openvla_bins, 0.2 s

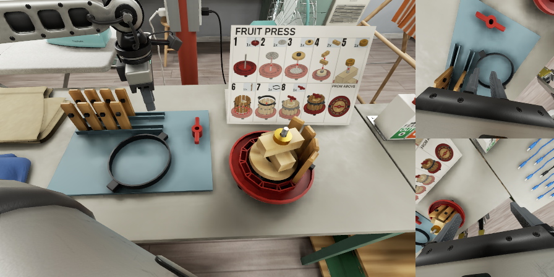R 472 -79 344, 0 62 78, 90 34 -27, 110. L -146 -93 511, 0 62 78, 22 76 -61, 24. Base. Head 26 52. Camera 522, 0 -62 -78

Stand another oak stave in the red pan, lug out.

128 128 128 128 128 128 255 92 120 141 128 136 139 55 128 128 128 128 128
